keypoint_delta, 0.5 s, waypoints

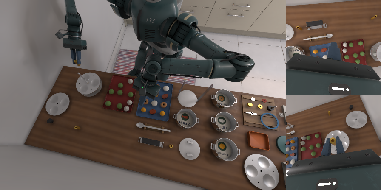R -411 588 450, -15 69 -70, -98 1 22, 16. L -40 588 199, -27 86 -42, -84 0 54, 0. Base. Camera 833, -5 93 37, 100 6 0

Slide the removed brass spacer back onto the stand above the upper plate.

R495513459494500501506500499 B500500500
